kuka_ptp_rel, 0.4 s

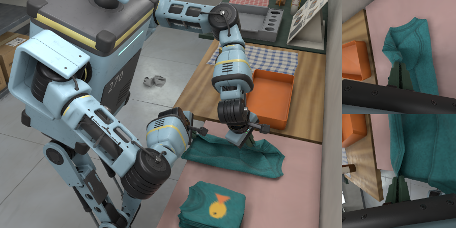R joints 81 19 -105 116 -148 45 -73, 317 100 835, 16 65 -74, 18 -76 -63, 2. L joints 114 -1 -124 80 81 -81 59, 527 63 890, 28 44 -85, -34 -79 -52, 3. Torso joints 469. Base. Camera 599 -904 1703, -28 75 -60, 94 35 0

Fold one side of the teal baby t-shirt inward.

R: GRIP(0.0)
L: PTP_REL {A1 -1.81, A2 -1.56, A3 -0.42, A4 -2.20, A5 -1.75, A6 1.56, A7 -2.17}
L: GRIP(0.0)
